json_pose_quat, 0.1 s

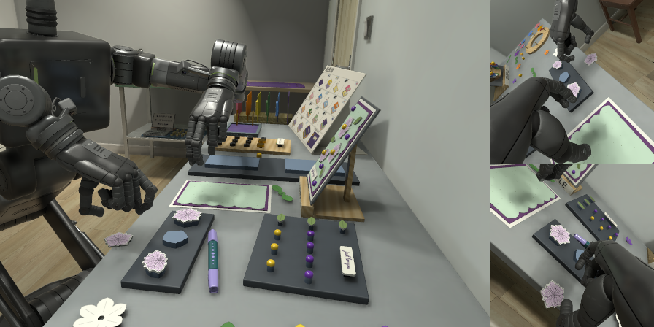R 506 -171 48, 5 4 -100, 80 60 6, 32, tips 16 15 108, 16 80 110, 6 43 74, -10 40 66, -21 40 59. L 510 46 103, 1 -4 -100, -28 96 -4, 66, tips 15 -6 125, 24 -87 125, 6 -87 125, -10 -40 66, -21 -39 59. Base. Camera 956 -508 325, -50 80 -32, 84 54 3
{"right": {"position": [0.506, -0.171, 0.048], "rotation": [0.012, 0.449, 0.893, 0.027], "gripper": 0.032, "thumb": [0.016, 0.015, 0.108], "index": [0.016, 0.080, 0.110], "middle": [0.006, 0.043, 0.074], "ring": [-0.010, 0.040, 0.066], "little": [-0.021, 0.040, 0.059]}, "left": {"position": [0.510, 0.046, 0.103], "rotation": [0.003, -0.140, 0.990, -0.019], "gripper": 0.066, "thumb": [0.015, -0.006, 0.125], "index": [0.024, -0.087, 0.125], "middle": [0.006, -0.087, 0.125], "ring": [-0.010, -0.040, 0.066], "little": [-0.021, -0.039, 0.059]}, "base": [0.000, 0.000, 0.000]}

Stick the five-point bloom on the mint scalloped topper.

{"right": {"position": [0.504, -0.170, 0.045], "rotation": [0.016, 0.433, 0.900, 0.038], "gripper": 0.027, "thumb": [0.016, 0.018, 0.107], "index": [0.016, 0.078, 0.109], "middle": [0.006, 0.043, 0.073]}, "left": {"thumb": [0.014, -0.007, 0.124]}}
